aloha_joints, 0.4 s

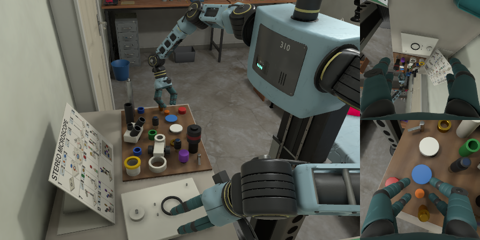R joints 66 82 -122 65 -36 61 122, 266 -520 81, -8 48 -87, 98 19 1, 36, tips 19 -26 131, 19 26 131, -19 26 131, -19 -27 131. L joints 117 79 -121 107 -57 68 25, 444 273 348, 6 -54 -84, 99 12 0, 112, tips 19 66 131, 19 -66 131, -19 -66 131, -19 66 131. Torso joints 854. Base. Camera 623 567 811, -29 -75 -59, -93 36 1
[2.037, 1.381, -2.113, 1.863, -0.993, 1.182, 0.441, 1.00, 0.019, 0.066, 0.131, 0.019, -0.066, 0.131, -0.019, -0.066, 0.131, -0.019, 0.066, 0.131, 1.145, 1.432, -2.133, 1.136, -0.634, 1.062, 2.137, 0.32, 0.019, -0.026, 0.131, 0.019, 0.026, 0.131, -0.019, 0.026, 0.131, -0.019, -0.027, 0.131, 0.854, 0.000, 0.000, 0.000]

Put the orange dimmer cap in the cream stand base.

[2.038, 1.381, -2.112, 1.863, -0.993, 1.183, 0.442, 1.00, 0.019, 0.066, 0.131, 0.019, -0.066, 0.131, -0.019, -0.066, 0.131, -0.019, 0.066, 0.131, 1.104, 1.385, -2.146, 1.080, -0.550, 1.067, 2.103, 0.33, 0.019, -0.026, 0.131, 0.019, 0.027, 0.131, -0.019, 0.027, 0.131, -0.019, -0.027, 0.131, 0.853, 0.000, 0.000, 0.000]
